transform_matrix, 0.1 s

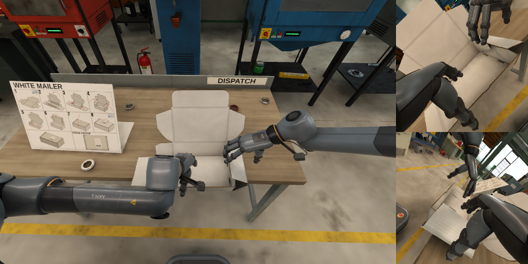R 458 -160 915, 1 18 -98, 0 98 18, 96, tips 17 -11 123, 29 105 124, 6 105 124, -18 105 121. L 394 36 903, -8 -1 -100, -97 23 8, 96, tips 17 13 122, 29 -106 124, 6 -107 125, -18 -107 121. Base. Head 0 50. Camera 127 0 1464, 64 0 -77, 0 -100 0
right matrix: -1.000 -0.005 0.005 0.458 -0.003 0.983 0.184 -0.160 -0.006 0.184 -0.983 0.915; gripper: 0.096; thumb: 0.017 -0.011 0.123; index: 0.029 0.105 0.124; middle: 0.006 0.105 0.124; ring: -0.018 0.105 0.121
left matrix: -0.232 -0.969 -0.084 0.394 -0.972 0.234 -0.013 0.036 0.033 0.078 -0.996 0.903; gripper: 0.096; thumb: 0.017 0.013 0.122; index: 0.029 -0.106 0.124; middle: 0.006 -0.107 0.125; ring: -0.018 -0.107 0.121
base: 0.000 0.000 0.000
head: 0.000 0.872

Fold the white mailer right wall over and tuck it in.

right matrix: -1.000 -0.004 0.005 0.456 -0.003 0.974 0.227 -0.161 -0.006 0.227 -0.974 0.913; thumb: 0.017 -0.011 0.122; ring: -0.018 0.105 0.122
left matrix: -0.095 -0.992 -0.081 0.390 -0.995 0.097 -0.025 0.007 0.033 0.078 -0.996 0.897; thumb: 0.017 0.012 0.123; ring: -0.018 -0.106 0.121
